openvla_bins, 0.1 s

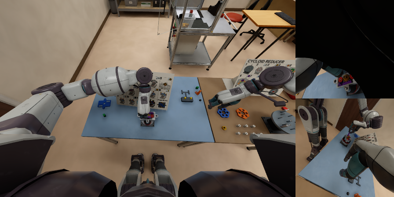R 400 50 580, 0 51 86, -100 0 0, 21, tips 22 29 154, 22 86 155, 9 54 93. L -30 105 620, -1 58 81, -10 -81 58, 0, tips 22 -45 153, 25 -67 155, 9 -56 79. Base. Head 0 60. Camera 748, 0 -50 -87

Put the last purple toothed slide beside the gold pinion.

128 128 128 128 128 128 45 128 128 128 128 128 128 128 128 128 128 130 131 128 128 128 0 128 128 128 128 128 128 128 128 128 128 128 128 128 128
